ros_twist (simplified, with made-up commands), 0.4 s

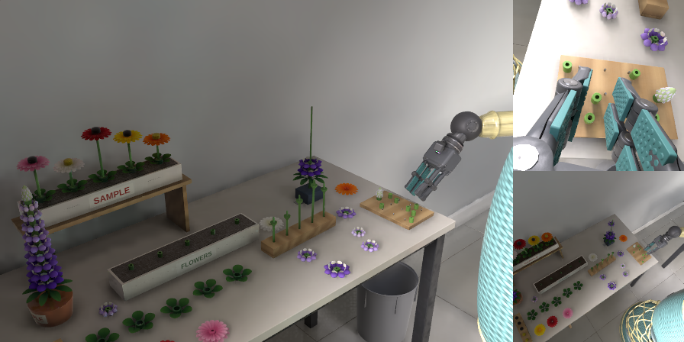R 551 -118 78, 3 71 -70, 100 -4 0, 26. Camera -431 1015 863, 77 -46 -45, -52 -85 -2

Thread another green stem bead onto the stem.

twist: {linear: {x: -0.001, y: 0.001, z: -0.006}, angular: {x: 0.00, y: 0.00, z: 0.00}}
gripper: {position: 0.026}
